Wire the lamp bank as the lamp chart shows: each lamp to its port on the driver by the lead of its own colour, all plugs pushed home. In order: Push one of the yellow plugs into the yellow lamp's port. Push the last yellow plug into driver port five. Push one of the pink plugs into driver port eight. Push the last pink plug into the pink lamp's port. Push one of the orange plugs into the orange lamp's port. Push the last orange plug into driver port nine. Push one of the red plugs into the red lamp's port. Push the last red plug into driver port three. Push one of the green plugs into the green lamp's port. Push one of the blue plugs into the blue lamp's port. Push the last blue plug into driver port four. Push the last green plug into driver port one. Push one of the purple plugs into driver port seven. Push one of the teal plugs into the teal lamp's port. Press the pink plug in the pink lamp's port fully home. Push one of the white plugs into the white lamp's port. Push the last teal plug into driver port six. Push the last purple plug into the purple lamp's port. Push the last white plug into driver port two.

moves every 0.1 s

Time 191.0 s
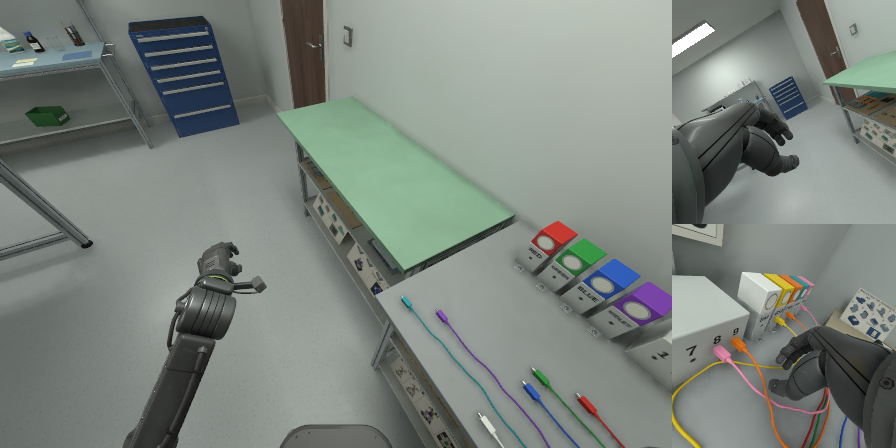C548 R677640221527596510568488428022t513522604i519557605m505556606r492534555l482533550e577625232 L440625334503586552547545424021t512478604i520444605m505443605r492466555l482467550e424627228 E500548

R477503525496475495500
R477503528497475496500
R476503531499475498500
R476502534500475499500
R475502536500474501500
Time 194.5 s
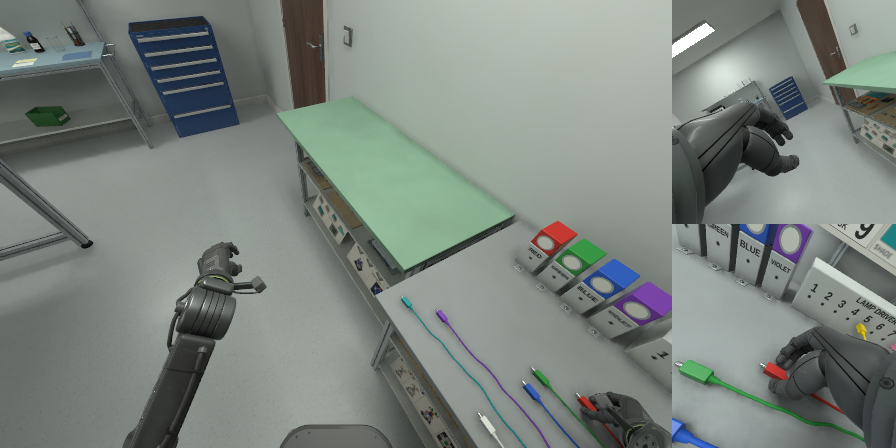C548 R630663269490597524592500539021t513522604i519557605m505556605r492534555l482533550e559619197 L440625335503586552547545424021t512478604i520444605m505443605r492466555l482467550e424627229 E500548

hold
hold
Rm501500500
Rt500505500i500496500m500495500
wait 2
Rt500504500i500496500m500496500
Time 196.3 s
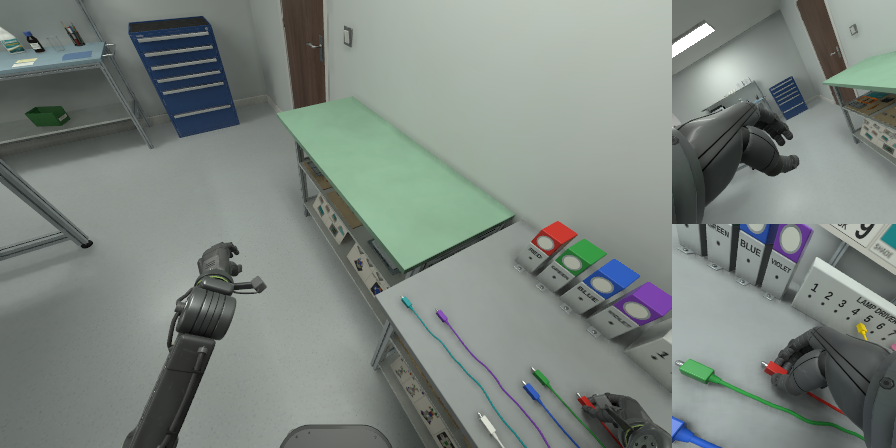C548 R630663269490597524592500539008t513530604i519551605m505550604r492534551l482533546e560619197 L440625335503586552547545424021t512478604i520444605m505443605r492466555l482467550e424627229 E500548

Rr500500498
R500499500r500500498l500501498
R500491500e507494492
R500481500e514489486
R500472499r500501499l500501499e520483480
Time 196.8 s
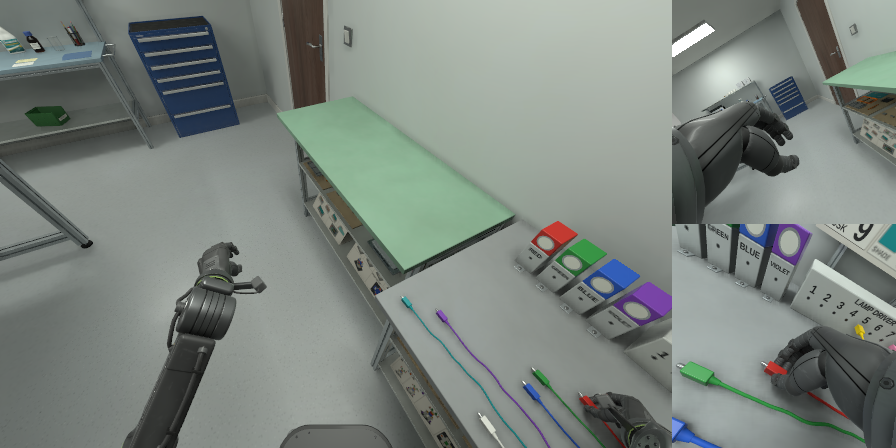C548 R630661269490597523592500539008t513530604i520550605m506550605r492534548l482534543e561617195 L440625334503586552547545424021t512478604i520444605m505443605r492466555l482467550e424627228 E500548

R500468499e523481479
R500469500t502517493m499491496e524479480
R499474501r499501499e522480483
R499483501500499500500t502519492i498491497m499490495e516485488
R499491500t501515494i499492497m499492496
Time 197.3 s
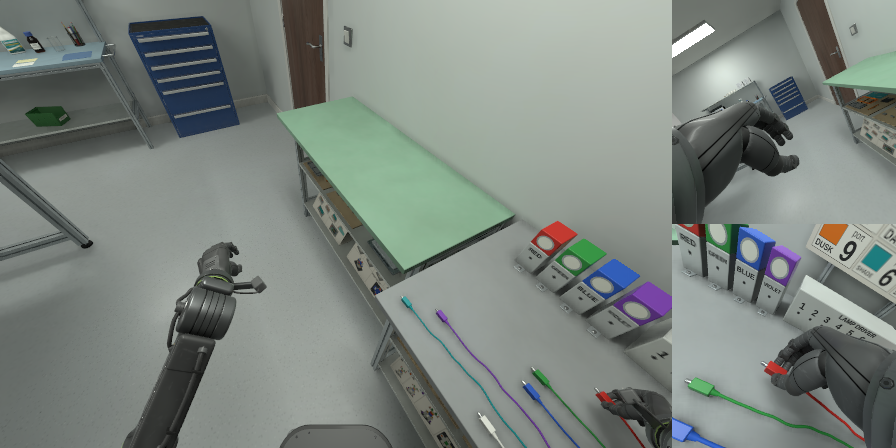C548 R630649269490597523592500539008t513530604i520551605m506550605r491535547l482535543e570610188 L440625335503586552547545424021t512478604i520444605m505443605r492466555l482467550e424627229 E500548

Rr500501500
hold
Ri499493498
hold
B504502503
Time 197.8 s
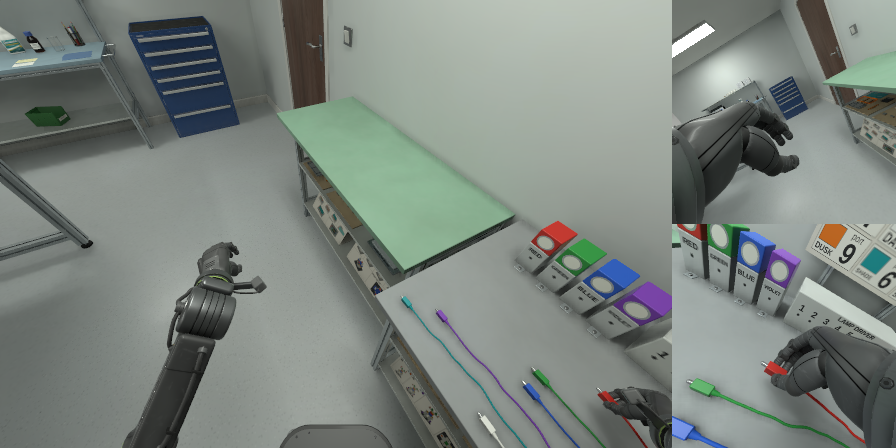C548 R630649269490597523592500540008t513529604i520550605m505550605r492536547l482535543e571609187 L440625335503586552547545424021t512478604i520444605m505443605r492466555l482467550e424627229 E500548

B515506512
B530511524
B541516533
B546518536
B543517534
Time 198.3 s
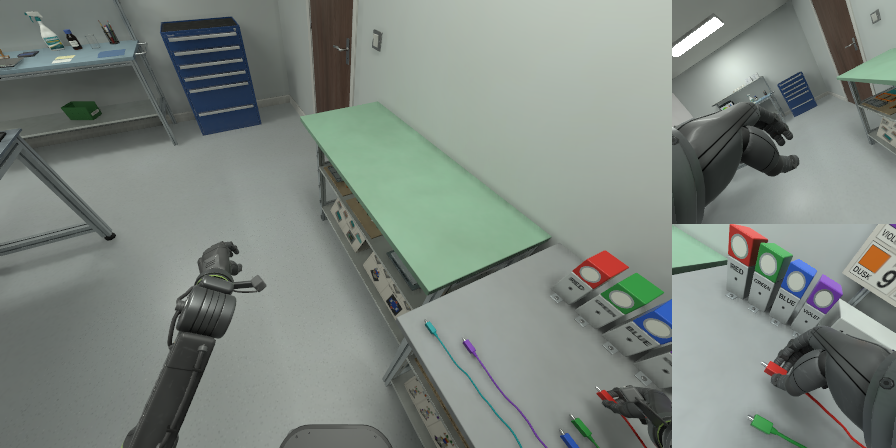C548 R630649270490597523592500540008t513529604i520550605m505550605r492536547l482535543e571609187 L440625335503586552547545424021t512478604i520444605m505443605r492466555l482467550e424627229 E500548

B532513526
B517507514
hold
hold
hold
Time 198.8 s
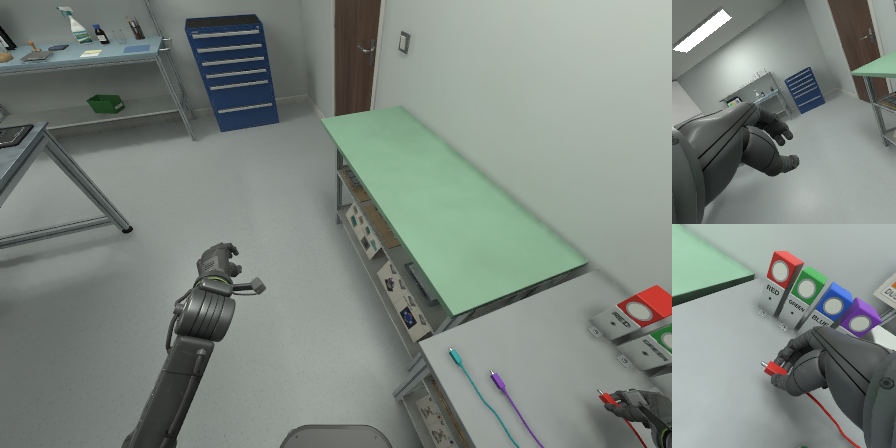C548 R630648269490597524592500540008t513529604i520550605m505550605r492536547l482535543e571608187 L440624334503585552547545424021t512478604i520444605m505443605r492466555l482467550e424627228 E500548

hold
hold
hold
Ri498492497
hold
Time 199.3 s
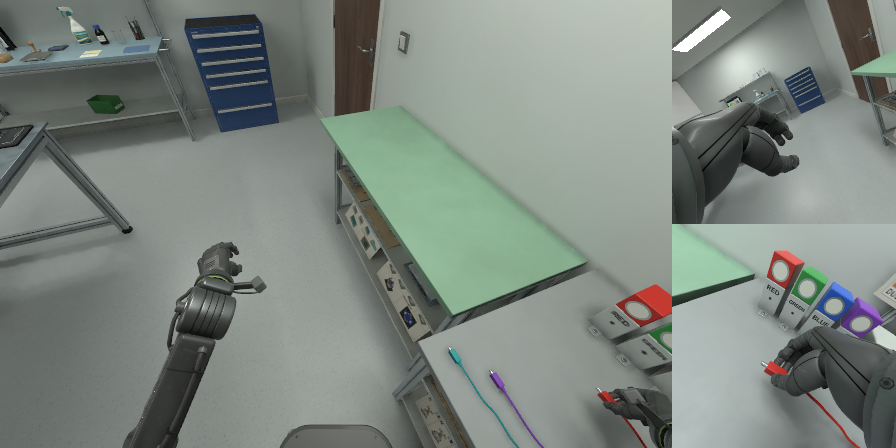C548 R630649269490597523592500540008t513529604i520550605m505550605r492536547l482535543e571609187 L440625334503586552547545424021t512478604i520444605m505443605r492466555l482467550e424627228 E500548

hold
hold
hold
R504499501500504499500
R510498502501509497500
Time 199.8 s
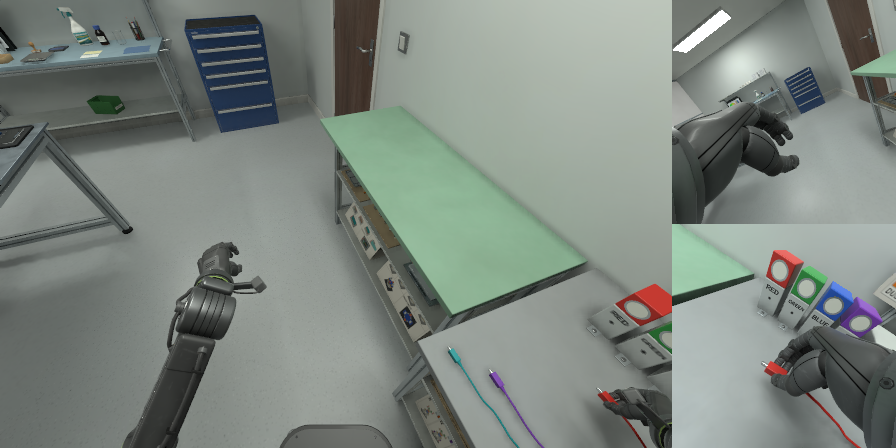C548 R630649269490597523592500539008t513529604i519550605m505550605r492536547l482535543e571609187 L440625334503586552547545424021t512478604i520444605m505443605r492466555l482467550e424627228 E500548

R517498503501515495500e497513515
R522498504501520494500e501513517
R524498505501522493500t502517494i499491497m500492496e508509516
R523497506501523492500t502519493i499490497m500490496e507511519
R520497505501524492500t502521491i499489496m499489495e501516524
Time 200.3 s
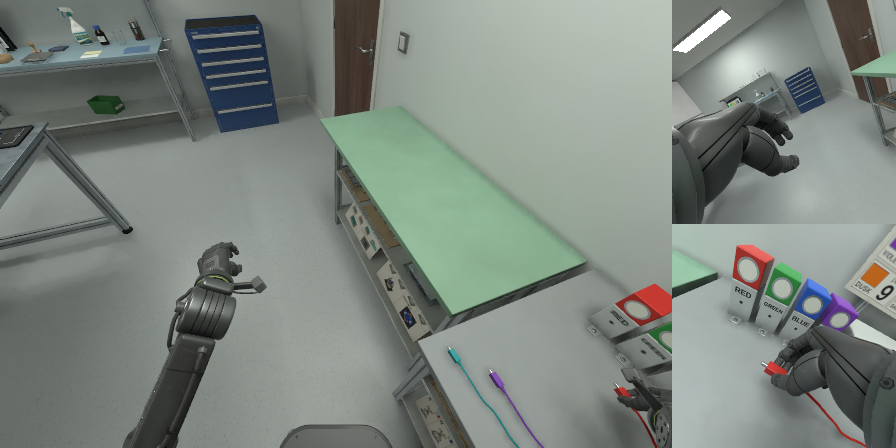C548 R639648271504597526599492514008t513529604i520550605m506550604r492536547l482535543e572614194 L440625334503586552547545424021t512478604i520444605m505443605r492466555l482467550e424627228 E500548

R516498504501524493500t502523490e500516525
R511498503500524494500i498489495e501513524
R506498502500524495500e499513525
R502499502500524495500e494515528
R499499501500525496500e486520535
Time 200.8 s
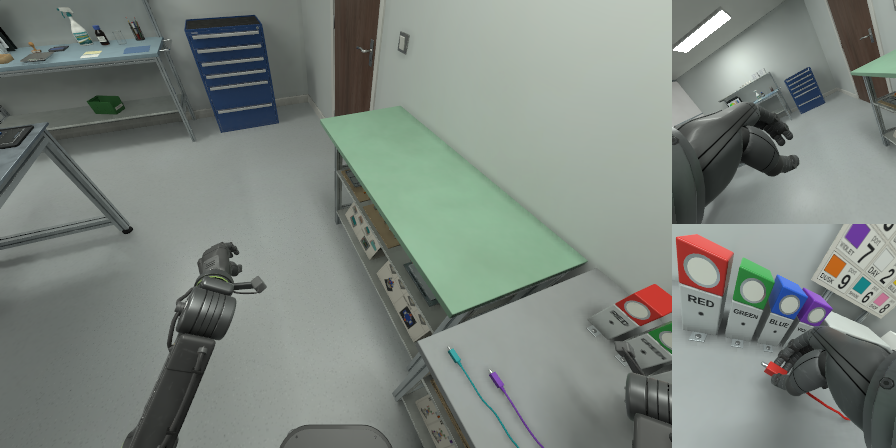C548 R645647272520595522597484480007t513530604i520550605m504550605r492536547l482535543e571620204 L440625334503586552547545424021t512478604i520444605m505443605r492466555l482467550e424627228 E500548

R497499503500525497500e467528556
R496499506500525498500e453530576
R494500510500525500500e449524590
R493501514500524501500e455513594
R494502518500524502500e465502592
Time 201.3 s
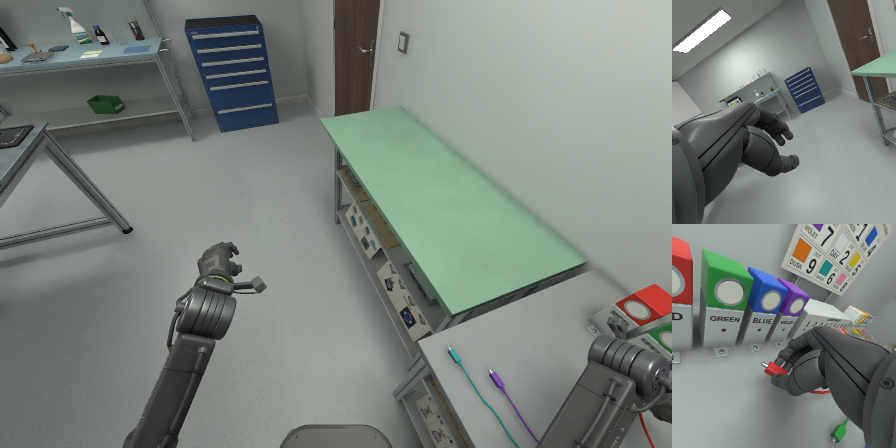C548 R644647274529595514583482447007t512530604i520550604m504550605r492536547l482535543e556630232 L440625334503586552547545424021t512478604i520444605m505443605r492466555l482467550e424627228 E500548

R495501522501524503500e474492588
R496501526502524504500e483483585
R496501530503524504500e490476580
R497501534505524504500e496470576
R497501538506523504500e501465572
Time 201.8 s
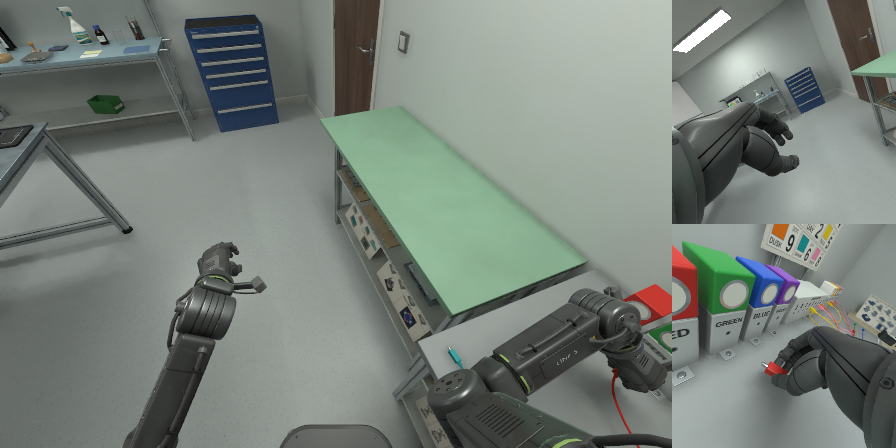C548 R643648285528596508561488422007t512530604i520550604m504550605r492536547l482535543e549623266 L440625334503586552547545424021t512478604i520444605m505443605r492466555l482467550e424627228 E500548

R498501541506523505500e506460567
R498501541506521505500e510458559
R499500536506518504500e512462547
R499500528505513503500e510470533
R499499516503508502500t503519492i498491497m500490495e507481519
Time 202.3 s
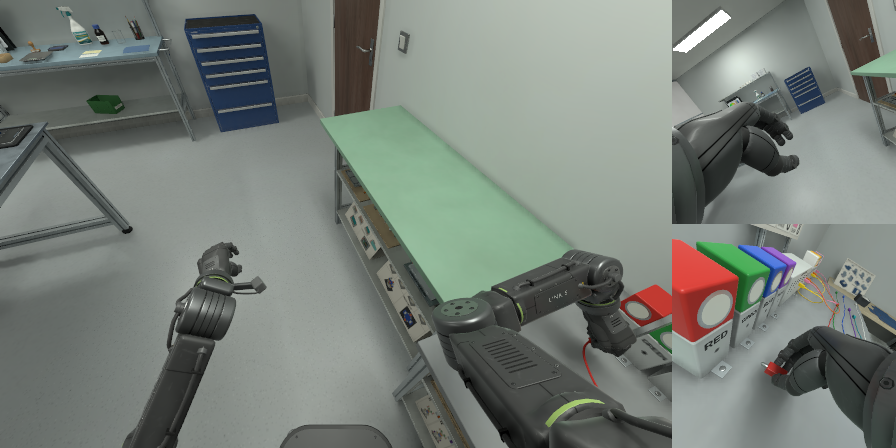C548 R642648300525597508537499407007t512530604i520550604m504550605r492536547l482535543e552608288 L440625334503586552547545424021t512478604i520444605m505443605r492466555l482467550e424626228 E500548

R499499507t503515495i499493498m500492496
hold
hold
Rt502516494
hold
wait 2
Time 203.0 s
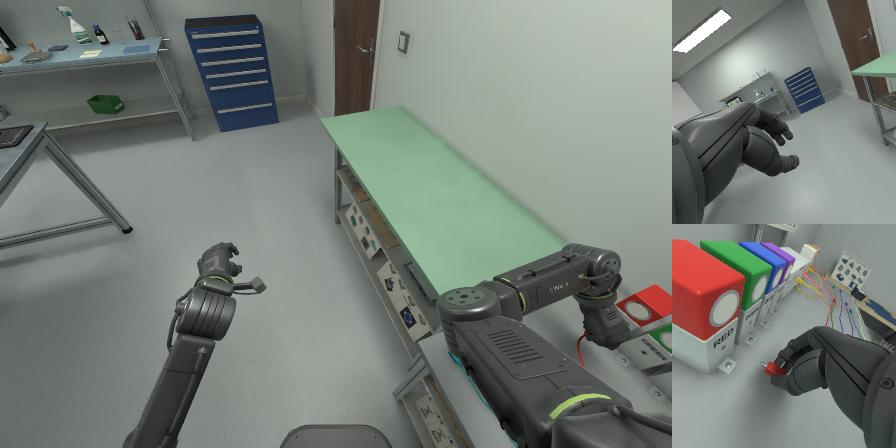C548 R642649302524597509534500406008t513529604i520550605m505550605r492536547l482535543e553606291 L440625334503586552547545424021t512478604i520444605m505443605r492466555l482467550e424627228 E500548

hold
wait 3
R509504502500499499500e507496504
R518508504500498499500e515492507
R525510507500497499500e523488509
R527509508501497500500t502518493i498491497m500491496e526486509
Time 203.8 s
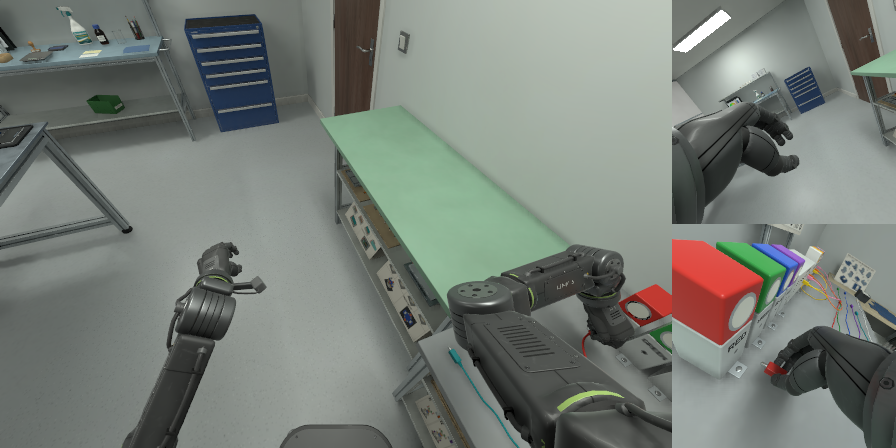C548 R648651304524597509536499407008t513529604i520550605m505550605r492536547l482535543e557604292 L440625334503586552547545424021t512478604i520444605m505443605r492466555l482467550e424627228 E500548

R524506507t502521491i498490496m500490495e525486507
R520503506t503523490i498488495m500489494e522488506
R514500504e516490504
R510499503e512491504
R507499502t502516494i499493497m498492497
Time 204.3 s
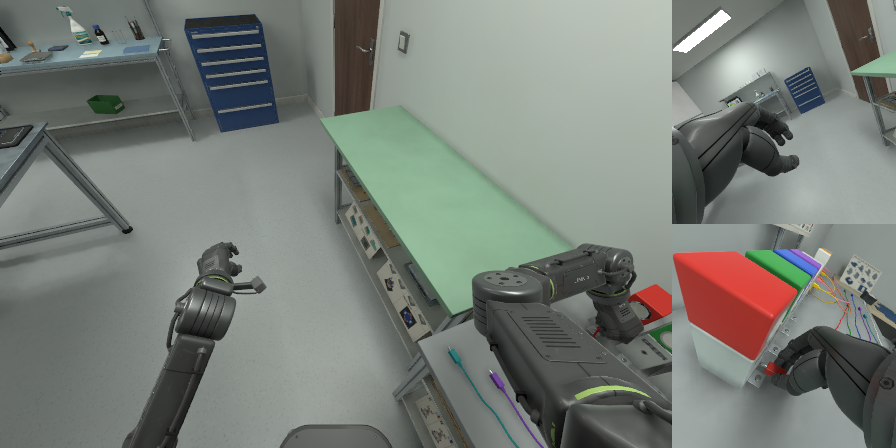C548 R655652306524597510537500407007t513529604i520549605m507550604r492536547l482535543e566599295 L440625334503586552547545424021t512478604i520444605m505443605r492466555l482467550e424627228 E500548

R505499502
R504499502
R504500502
Rt503518493i498491497m500490495
Rt504520491i498489496m500489494
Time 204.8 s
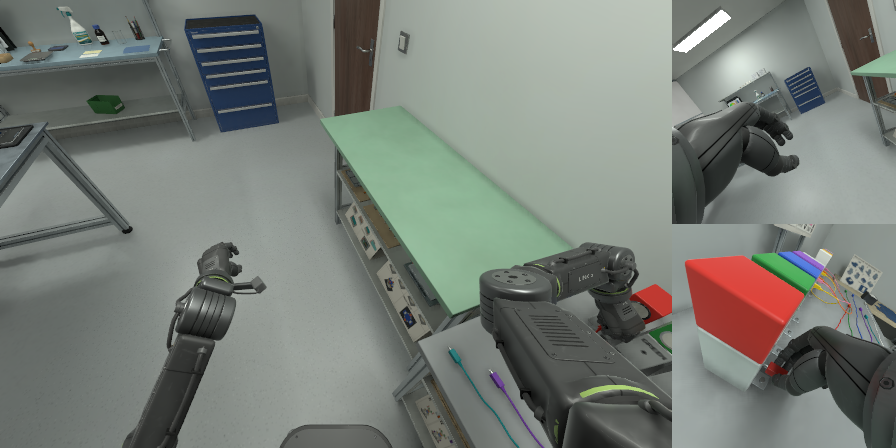C548 R657653307524597510537500407008t512530604i519550605m505550605r492536547l482535543e568598295 L440625334503586552547545424021t512478604i520444605m505443605r492466555l482467550e425627228 E500548

Rt504522491i498488496m500488494
Rt504522490
hold
hold
hold
R502500502t505526487i499486494m499486493
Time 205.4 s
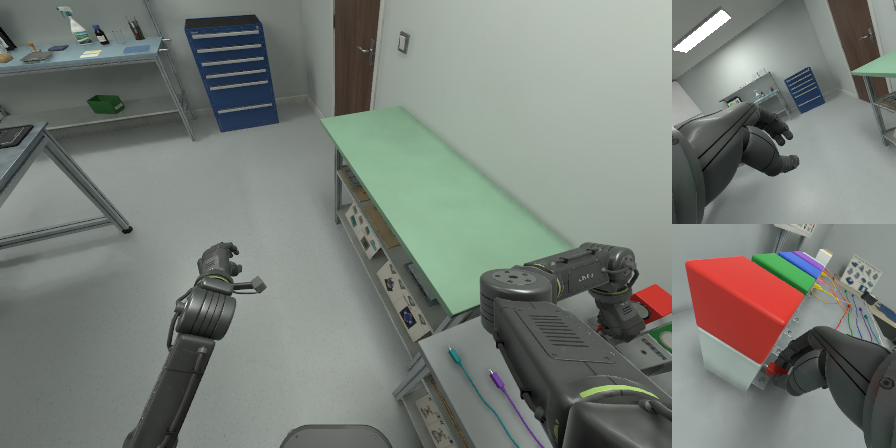C548 R657652307524597510537500407007t512530604i519550605m506550605r492536547l482535543e569598295 L440625334503586552547545424021t512478604i520444605m505443605r492466555l482467550e425627228 E500548

R503500503t507537477i498480490m498480489
R505500504t507538475i497479489m498480488
R506501505t507538475
R507501505m498480488
R507501505
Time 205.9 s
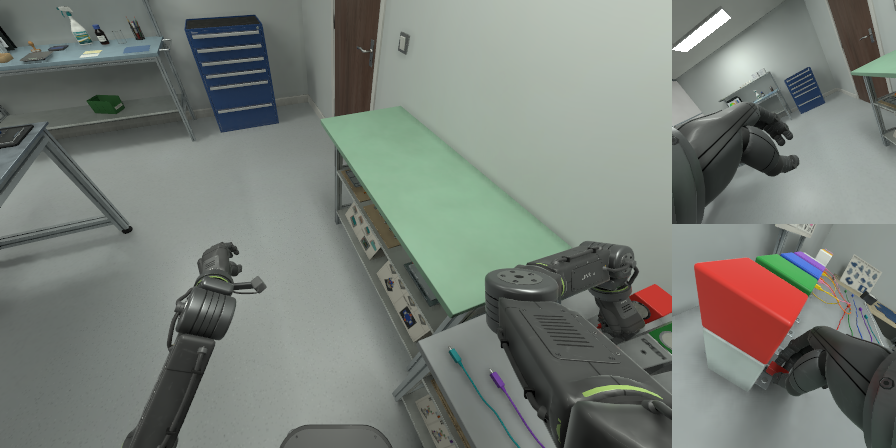C548 R658653309524597509537500407006t512531603i519551605m505550604r492536547l482535543e571597295 L441625335503586552547545424021t512478604i520444605m505443605r492466555l482467550e425627229 E500548

R508501505
R508501505
R506501504
R505502503t507538475i497479490
R506502503
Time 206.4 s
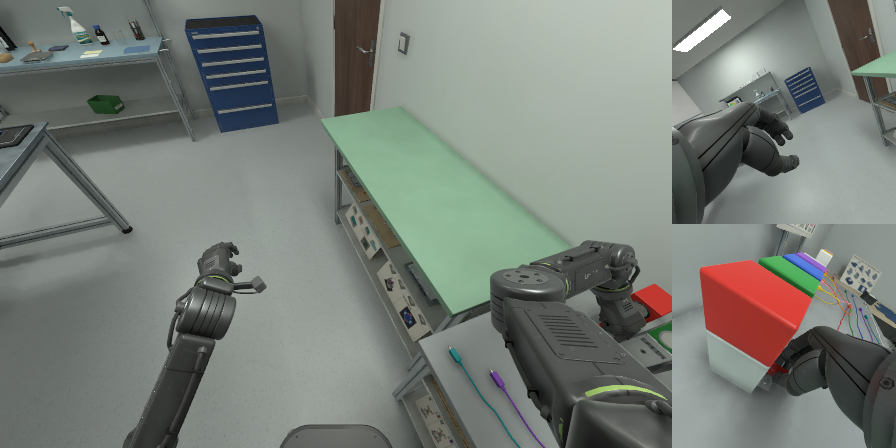C548 R659653309524597509536500407006t512531603i519551605m505550604r492536547l482535543e573597295 L441625335503585552547545424021t512478604i520444605m505443605r492466555l482467550e425627229 E500548

R506501502
hold
R505501504
hold
hold
hold
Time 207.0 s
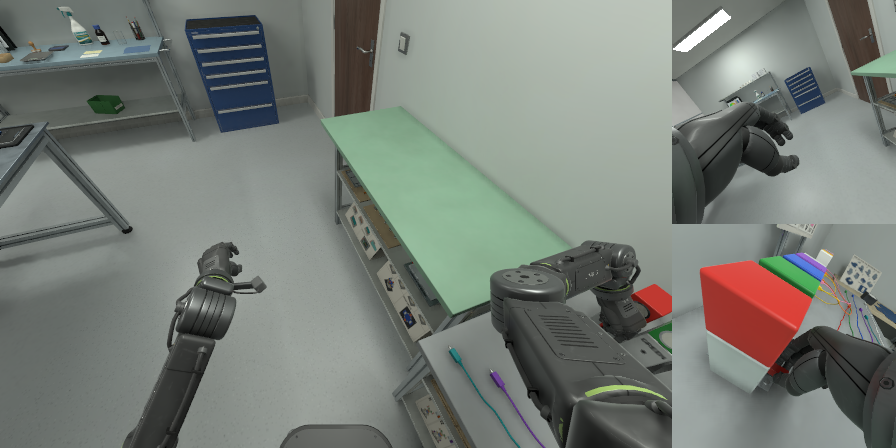C548 R659653309524597509537500407006t512531603i519551605m505550604r492536547l482535543e573597295 L441625335503585552547545424021t512478604i520444605m505443605r492466555l482467550e425627229 E500548

hold
R502500501t503522490i499489496m499489495
R499500499500500499500t500499500i500499500m500499500
R498499499i500501500m500501500
Rt500499500i500501500m501501500
R499499499t500499500i500501500m500501500
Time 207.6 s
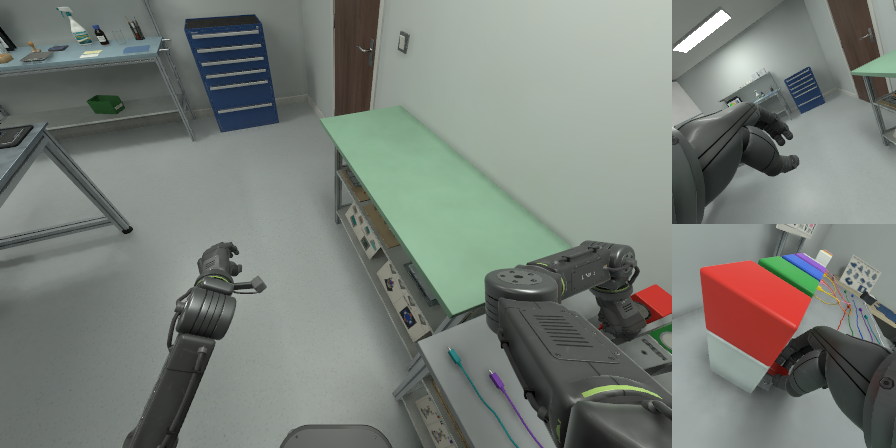C548 R658652308525596509536500407011t511529604i520553605m505553605r492536547l482535543e570597295 L440625334503586552547545424021t512478604i520444605m505443605r492466555l482467550e424627228 E500548

R498497498t500498500i500502500m500502500
R494490497t501493500i500505499m500504499r500499503l500499503e491494507
R488483495m500504500e481489513
R477476491500501500500t501495501i500502500m500502500r500498506l500498505e468489515
R467474487500502500500i500499501l500500503e458487516
